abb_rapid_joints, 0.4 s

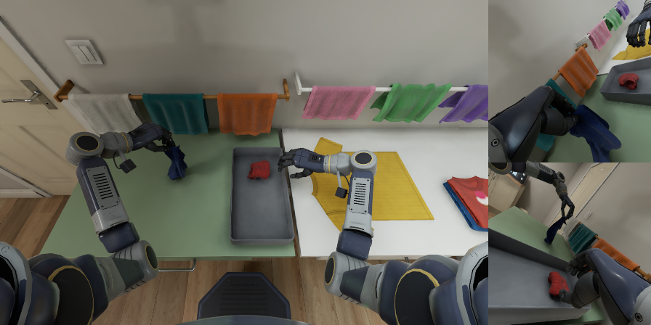R joints 22 18 -2 77 66 -91 -85, 486 -154 953, 17 44 -88, 33 82 47, 37, tips 15 21 124, 21 73 125, 4 73 125, -13 73 122, -28 76 109. L joints 27 23 1 90 53 -84 -59, 539 257 1032, 29 -24 -93, -72 58 -38, 0, tips 20 -43 123, 22 -58 127, 5 -51 124, -13 -47 122, -28 -49 110. Torso joints 709. Base. Head 0 55. Camera 106 0 1559, 57 0 -82, 0 -100 0
T_ROB_R: MoveAbsJ [22.4,17.8,-1.8,77.2,65.6,-91.3,-85.1], vmax, fine, tool0;
T_ROB_R: g_MoveTo 36.9;
T_ROB_R: Set_thumb [14.8,20.9,124.4];
T_ROB_R: Set_index [21.2,72.9,125.2];
T_ROB_R: Set_middle [3.9,72.6,125.1];
T_ROB_R: Set_ring [-12.7,73.1,121.7];
T_ROB_R: Set_little [-27.7,75.6,109.3];
T_ROB_L: MoveAbsJ [27.5,23.2,1.0,89.9,52.7,-84.2,-58.6], vmax, fine, tool0;
T_ROB_L: g_MoveTo 0.0;
T_ROB_L: Set_thumb [20.2,-43.3,123.0];
T_ROB_L: Set_index [22.1,-57.8,127.1];
T_ROB_L: Set_middle [4.8,-51.2,124.3];
T_ROB_L: Set_ring [-12.5,-47.5,121.7];
T_ROB_L: Set_little [-27.8,-49.1,109.6];
Set_torso [708.8];
Set_base [0.0,0.0,0.0];
Set_head [0.0,55.0];

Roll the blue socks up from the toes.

T_ROB_R: MoveAbsJ [22.4,17.9,-1.8,77.1,65.6,-91.2,-85.1], vmax, fine, tool0;
T_ROB_R: g_MoveTo 37.1;
T_ROB_R: Set_thumb [14.9,20.8,124.4];
T_ROB_R: Set_index [21.1,72.2,125.1];
T_ROB_R: Set_middle [4.0,72.6,125.1];
T_ROB_R: Set_ring [-12.6,73.2,121.7];
T_ROB_R: Set_little [-27.6,75.0,109.3];
T_ROB_L: MoveAbsJ [27.8,15.9,1.8,94.1,54.1,-82.1,-61.4], vmax, fine, tool0;
T_ROB_L: Set_thumb [18.5,-67.0,111.0];
T_ROB_L: Set_index [19.3,-37.0,118.0];
T_ROB_L: Set_middle [4.9,-46.5,121.8];
T_ROB_L: Set_ring [-12.5,-47.4,121.7];
T_ROB_L: Set_little [-27.7,-49.1,109.6];
Set_base [0.0,0.1,0.0];
